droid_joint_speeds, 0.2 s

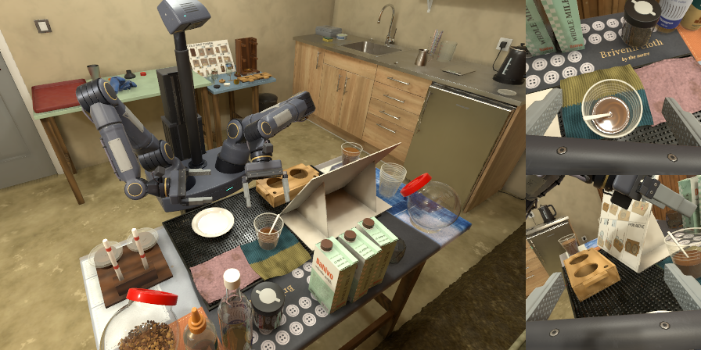R joints 28 12 5 129 77 70 46, 397 -127 164, 40 91 -7, 88 -41 -23, 110. L joints 13 50 71 91 88 -61 53, 589 -15 180, 67 -27 -69, -38 -93 0, 110. Torso joints 384. Base. Camera 1172 -428 782, -68 46 -58, 56 83 0

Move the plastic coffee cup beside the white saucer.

[0.00, -0.01, 0.00, 0.00, 0.00, 0.00, 0.01, 0.00, -0.13, 0.21, -0.15, -0.24, 0.11, -0.09, -0.17, 0.00, -0.002, 0.000, 0.000, 0.00]
